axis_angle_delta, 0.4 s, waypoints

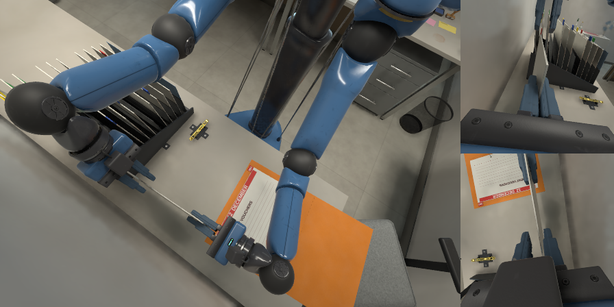R 698 75 287, -12 49 -87, 98 21 -3, 22. L 670 210 223, 20 -96 -19, -98 -21 2, 6. Base. Camera 681 260 760, -34 -19 -92, -69 71 11

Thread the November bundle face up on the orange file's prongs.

right position: -0.7 2.4 -4.3; rotation: -0.89 -0.46 0.01 0.5
left position: 0.0 0.0 0.1; rotation: -0.98 -0.19 0.01 0.2; gripper: 0.0
base: 0.0 0.0 0.0
